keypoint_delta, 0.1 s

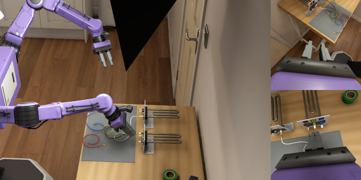R 19 1326 1361, 60 80 -2, -3 0 -100, 2. L -111 1261 1804, 34 67 -66, -89 0 -45, 28. Camera 2205, 2 62 78, 100 -3 0

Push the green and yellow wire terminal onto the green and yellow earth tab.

R509504500501498495501498504 L500500500
